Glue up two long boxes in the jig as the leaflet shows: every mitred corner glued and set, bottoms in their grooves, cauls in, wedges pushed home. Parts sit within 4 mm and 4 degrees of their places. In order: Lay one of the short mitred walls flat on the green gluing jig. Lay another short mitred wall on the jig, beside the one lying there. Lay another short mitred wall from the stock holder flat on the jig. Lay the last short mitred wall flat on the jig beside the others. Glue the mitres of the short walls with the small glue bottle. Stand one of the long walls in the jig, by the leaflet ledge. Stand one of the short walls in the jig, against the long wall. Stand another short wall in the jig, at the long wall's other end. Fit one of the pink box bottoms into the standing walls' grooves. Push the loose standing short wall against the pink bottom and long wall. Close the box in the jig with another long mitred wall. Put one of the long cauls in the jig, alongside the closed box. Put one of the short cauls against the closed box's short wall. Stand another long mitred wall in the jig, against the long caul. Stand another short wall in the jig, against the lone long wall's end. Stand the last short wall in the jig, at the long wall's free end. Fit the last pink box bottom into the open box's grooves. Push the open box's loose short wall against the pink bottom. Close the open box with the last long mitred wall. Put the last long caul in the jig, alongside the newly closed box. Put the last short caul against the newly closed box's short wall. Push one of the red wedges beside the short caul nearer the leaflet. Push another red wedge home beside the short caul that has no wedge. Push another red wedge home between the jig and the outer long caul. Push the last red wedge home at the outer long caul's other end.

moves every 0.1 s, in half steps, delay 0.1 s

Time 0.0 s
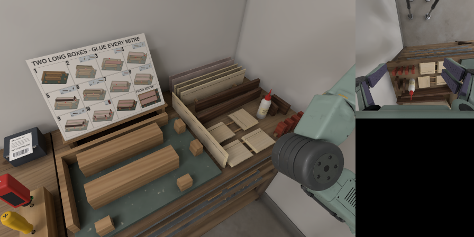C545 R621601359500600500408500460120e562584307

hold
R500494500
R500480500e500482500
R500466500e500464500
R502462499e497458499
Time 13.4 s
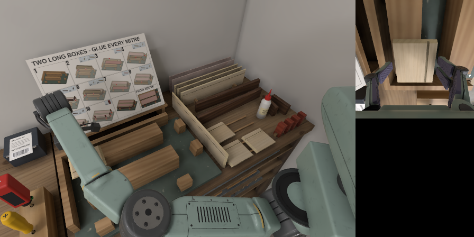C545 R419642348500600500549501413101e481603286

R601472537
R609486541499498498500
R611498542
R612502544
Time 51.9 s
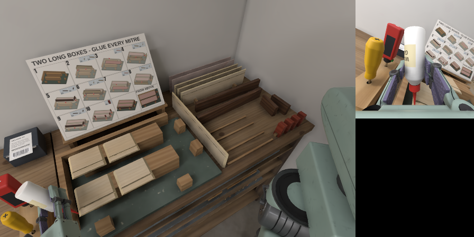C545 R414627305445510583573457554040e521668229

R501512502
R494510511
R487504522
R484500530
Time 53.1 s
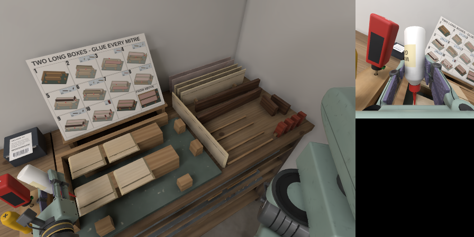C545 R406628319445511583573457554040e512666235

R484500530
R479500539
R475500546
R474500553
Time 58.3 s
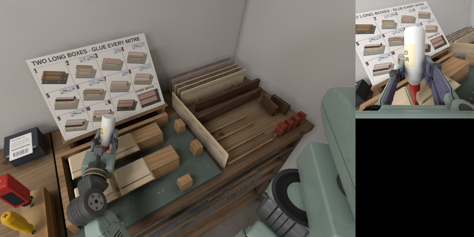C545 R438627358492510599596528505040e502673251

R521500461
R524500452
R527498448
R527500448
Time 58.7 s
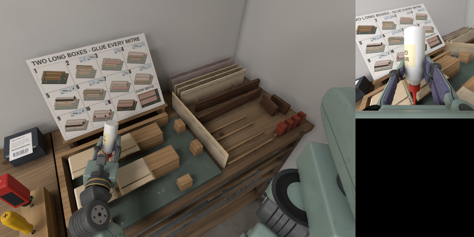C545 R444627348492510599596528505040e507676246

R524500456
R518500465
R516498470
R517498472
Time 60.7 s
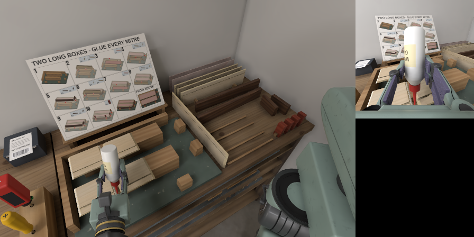C545 R450623324475507597597499525040e525680234

R475504491513472463500
R474508489513472463500
R476512488511474463500
R480514487510478466500
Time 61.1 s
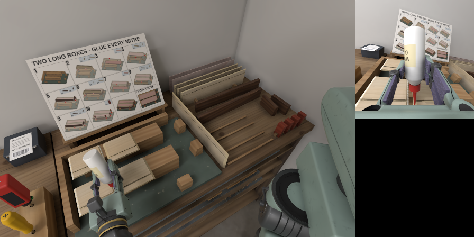C545 R444625322458507590586471542040e529677230

R488510492506486478500
R494506496503492490500
hold
hold
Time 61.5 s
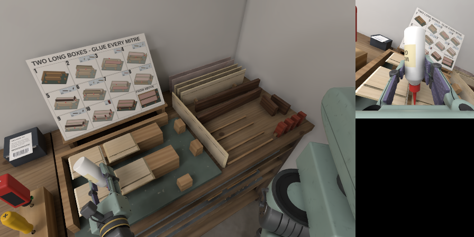C545 R442627321451510587577458548040e531676228

hold
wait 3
R500506500
R499512503
R494510511
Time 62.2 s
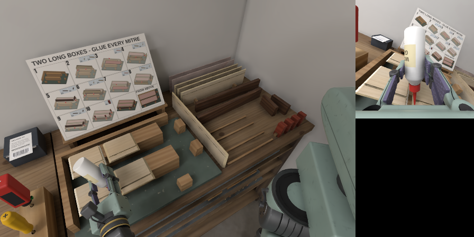C545 R442627321451510587577458548040e531677228

R487504522499500498500
R484500530
R482500531
R483500528
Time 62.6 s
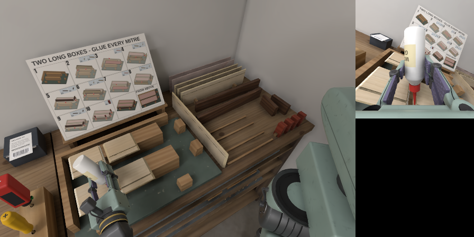C545 R439628326451511587576457548040e527675229

R483500528
R484498530
R484498530
R483500528
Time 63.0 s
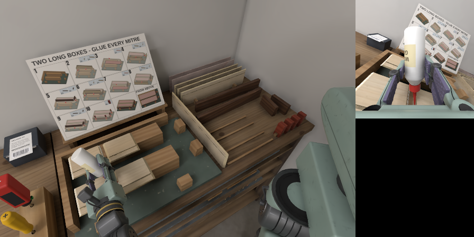C545 R436628332451511587577458548040e522673231

R483500528
R483500528
R484500530
R480500536
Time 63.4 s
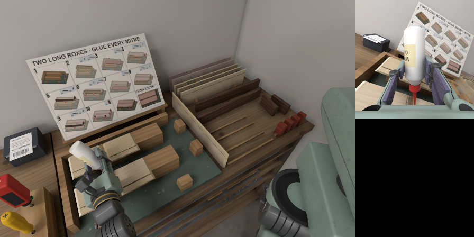C545 R432628338451511587576458549040e517671233

R475498546
R472498550
R472498548
R475498540
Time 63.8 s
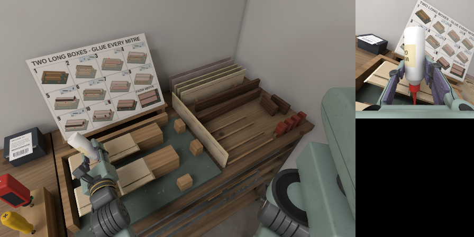C545 R427628347451511587576457548040e509668238

R481500533
R483500528
R486500529
R485500527
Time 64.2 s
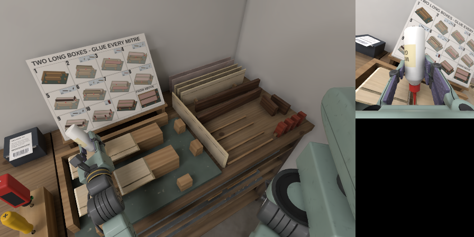C545 R423628354451511587576458548040e504666242

R483500528
R483500528
R484500530
R484500530
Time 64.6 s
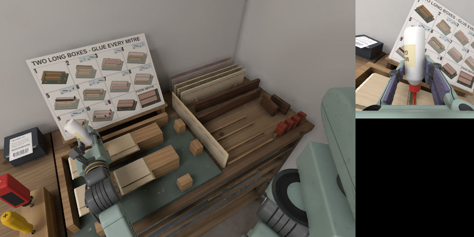C545 R419628361451511587577458548040e500664246

R483500528
R483500528
R484496526
R492488518
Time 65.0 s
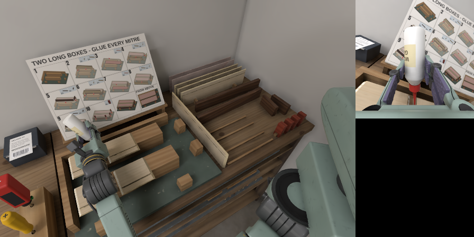C545 R416629366451511587576457548040e496662251

R502480510500502504500
R530480516496510517500
R558484533492520529500
R577488543489526537500
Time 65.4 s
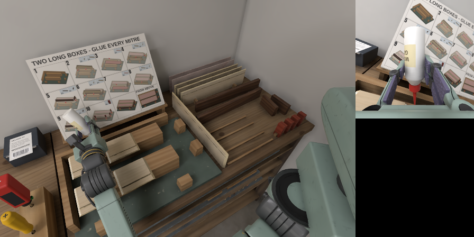C545 R419625370454509589582465546040e495661251

R579490542490528539500
R580494539490528539500
R580496539488528539500
R582500538488528539500
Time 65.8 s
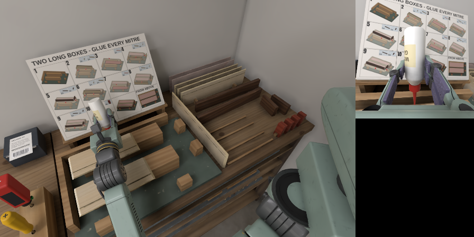C545 R438623380472506596596496528040e495663253

R581502537487528537500
R578508534489528537500
R571510528490526534500
R548510518494516522500
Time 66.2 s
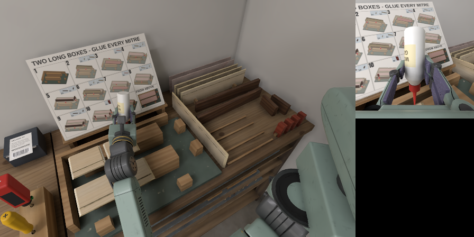C545 R452625386487509599597521511040e494665256

R525504509496508510500
hold
hold
hold
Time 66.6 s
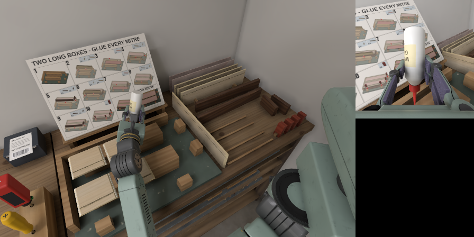C545 R457625388492511599596528505040e494665256

hold
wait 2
R500506500
R501512497
R506510489
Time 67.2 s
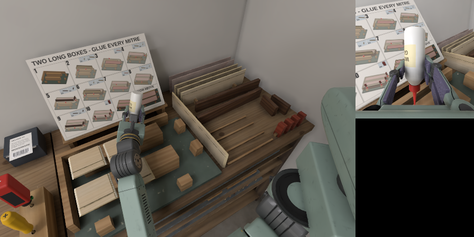C545 R457627388492511599596528505040e494666256

R513502478
R517500472
R516500470
R516500470
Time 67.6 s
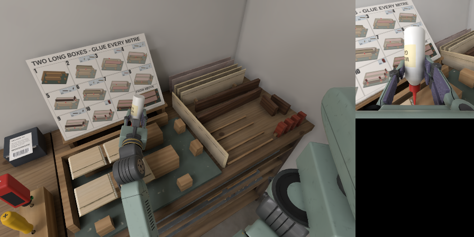C545 R460627382492511599596528505040e498668252

R519498471
R519498471
R517500472
R516500470
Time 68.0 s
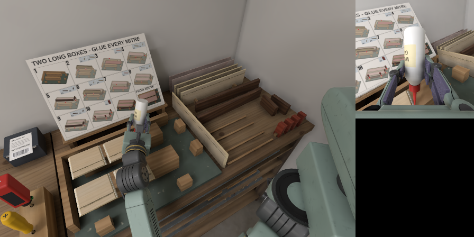C545 R464627376492511599596528505040e502670248

R517500472
R519498471
R518498469
R522500463
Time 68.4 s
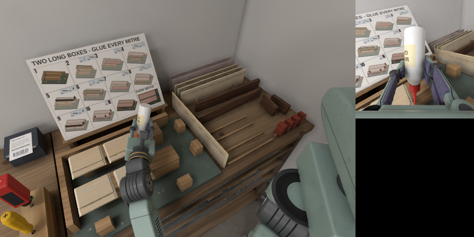C545 R467627370492511599596528505040e507672244

R525500455
R528498450
R528500450
R524500458
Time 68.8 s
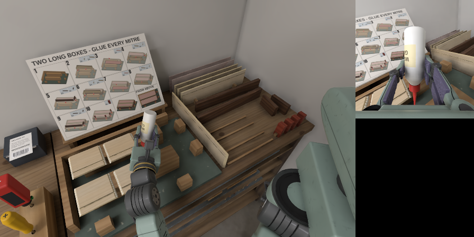C545 R472627360491511599596528505040e515676239

R519500467
R516498470
R517500472
R517500472
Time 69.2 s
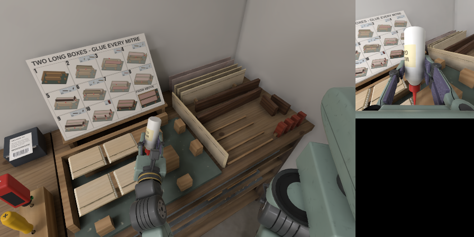C545 R477627353492511599596528505040e521678236

R517500472
R516500470
R516498470
R519498471
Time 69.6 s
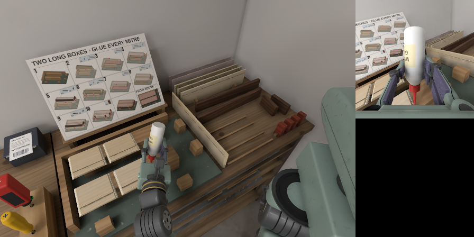C545 R480627348492511599596528505040e526681234

R517498472
R517500472
R516500474
R510492483
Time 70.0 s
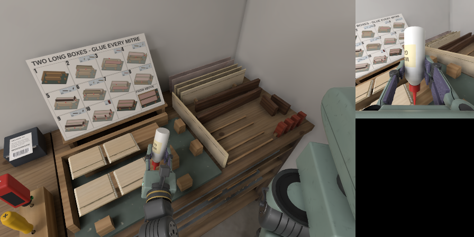C545 R483627341492511599596528505040e532683233

R504488494
R500490500
hold
R500498500
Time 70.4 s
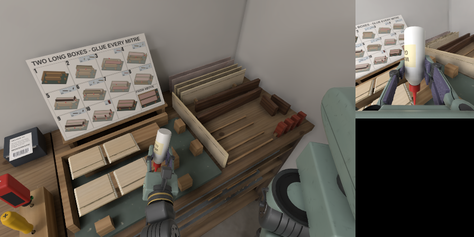C545 R484625341492511599596528505040e531682232

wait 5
R500484500502502499500
R500470500502504493500
R503466501499510475500
R505474502496518457500
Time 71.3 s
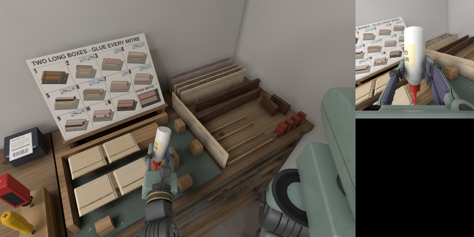C545 R484621341494511599597524503040e527677230

R508482503491522445500
R509490505489522444500
R511494506487522445500
R511498506485522446500
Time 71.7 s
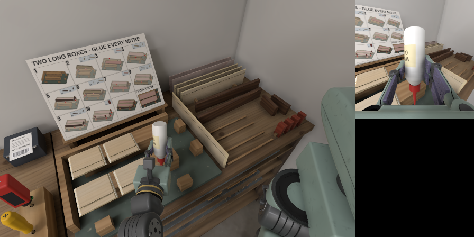C545 R486618342517516597597481486040e519667230

R514500507480520445500
R514500507477520447500e467446503
R516500509476520449500e467446504
R517502510474518450500
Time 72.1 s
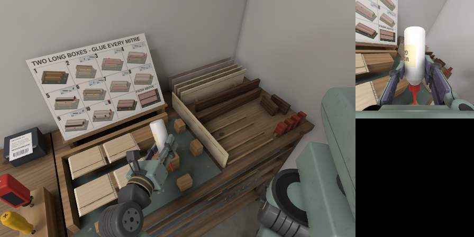C545 R488618343536520591582447479040e512657231

R518504512470518452500
R520504513466518451500
R523504515464518454500
R525504514463516456500
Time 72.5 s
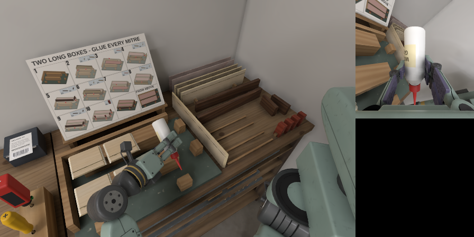C545 R492619346555523580556418485040e505647234

R526504516462516459500
R528504517458516461500
R532504520457516461500
R535506523453516463500
